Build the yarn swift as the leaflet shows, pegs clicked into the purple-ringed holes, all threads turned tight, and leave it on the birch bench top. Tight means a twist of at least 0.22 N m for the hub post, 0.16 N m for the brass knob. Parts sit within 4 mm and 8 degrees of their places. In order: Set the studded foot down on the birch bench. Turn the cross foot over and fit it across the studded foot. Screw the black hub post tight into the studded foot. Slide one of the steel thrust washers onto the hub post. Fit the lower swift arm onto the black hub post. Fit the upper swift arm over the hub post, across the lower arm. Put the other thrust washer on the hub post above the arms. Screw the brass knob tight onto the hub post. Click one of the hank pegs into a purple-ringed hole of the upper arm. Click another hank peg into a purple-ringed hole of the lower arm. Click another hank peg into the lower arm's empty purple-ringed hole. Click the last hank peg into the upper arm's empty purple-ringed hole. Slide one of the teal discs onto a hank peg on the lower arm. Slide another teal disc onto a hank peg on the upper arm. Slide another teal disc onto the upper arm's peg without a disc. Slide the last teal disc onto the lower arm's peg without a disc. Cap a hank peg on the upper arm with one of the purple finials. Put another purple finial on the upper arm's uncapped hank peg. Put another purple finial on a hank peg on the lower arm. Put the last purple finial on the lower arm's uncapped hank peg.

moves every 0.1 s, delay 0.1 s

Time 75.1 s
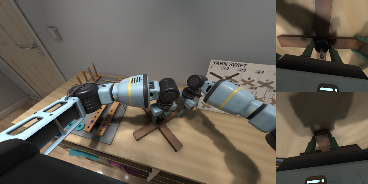C543 R556619329471594484548500412040e602560267 L527612313499600499591501542050e451563310 E514543

L500500500500444500500
L500501499500456500500
L500500500500474500500
L500499500500489500500
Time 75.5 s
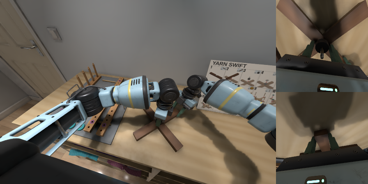C543 R556619329471594484548500412040e602560267 L527612313500600499532501595050e451567309 E514543

hold
L499499500
L499499500500501500494
hold
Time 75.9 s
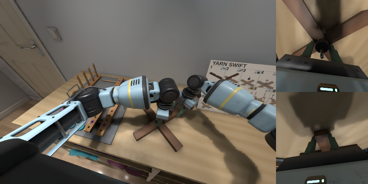C543 R556619329471594484548500412040e602560267 L527612313499600499526501596048e451567309 E514543

L500500500500500500494
hold
L500500500500500500494
hold
L500500500500504500500e500496501
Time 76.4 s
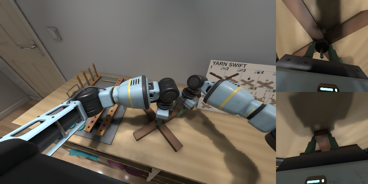C543 R556619329471594484548500412040e602560267 L527612313499600499527501596040e451567309 E514543

L500500500500523500500e499493502
L500500500500544500500
L500501500500554500500
L500501500500555500500e499491503
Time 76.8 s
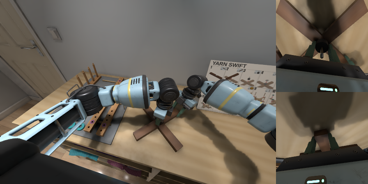C543 R556619329471594484548500412040e602560267 L527612313499600499557501582040e451565310 E514543

L500501500500556500500
L500501500500556500500
L500501500500556500500
L500501499500556500500e499492502
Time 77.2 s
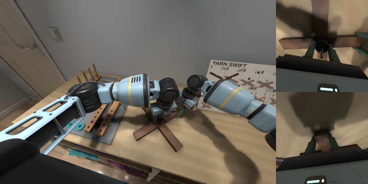C543 R556619329471594484548500412040e602560267 L527612313499600499599501514040e451562311 E514543

L499501499500556500500
L499501499500556500500
L499501500500556500500
L499501500499556500500e500493501
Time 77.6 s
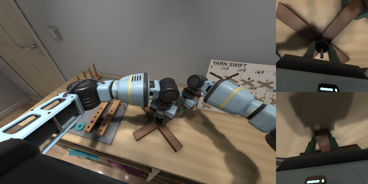C543 R556619329471594484548500412040e602560267 L527612313500600500570500429040e450558311 E514543

L499501500499556501500
L499501500500555500500
L499501500500556500500
L499501500500556500500e499495501
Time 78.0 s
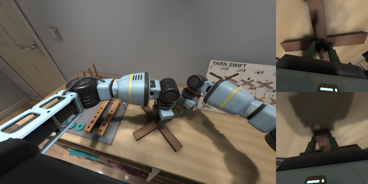C543 R556619329470594484548500412040e602560267 L527612313500600500495500400040e450556312 E514543

L499501501499556500500
L499501501499556500500
L499501501500556500500e500495501
L499501501500556500500
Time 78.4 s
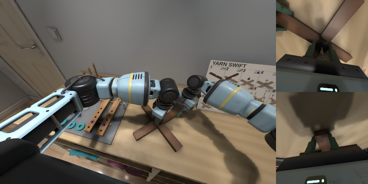C543 R556619329471594484548500412040e602560267 L527612313500600499423499436040e450554312 E514543

L499501501500556500500
L500501501500556500500
L500501501500555500500e501493501
L500501501500556500500
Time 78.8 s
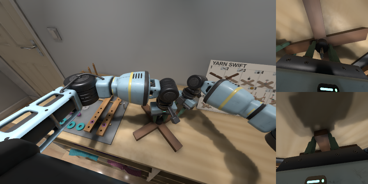C543 R556619329471594484548500412040e602560267 L527612313500600499400500504040e450553312 E514543

L500501501501556500500
L500501501501556500500
L501501500500556500500
L501501500500553500500e501496500
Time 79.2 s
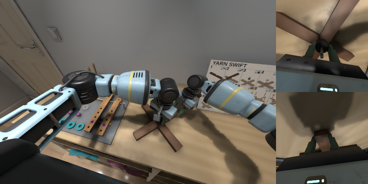C543 R556619329471594484548500412040e602560267 L527612313499600499444500583040e450551312 E514543

L501501500500538500500
L501501500500521500500
L501501500500509500500
hold
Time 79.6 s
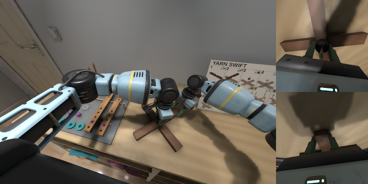C543 R556619329471594484548500412040e602560267 L527612313499600499486501599040e451550312 E514543

hold
L501501499500500500510
hold
hold
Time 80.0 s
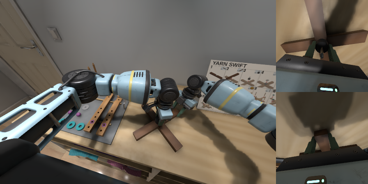C543 R556619329471594484548500412040e602560267 L527612313499600499489501599040e450550312 E514543

hold
L500499501500496500500
L500499501500476500500
L500500500500456500500
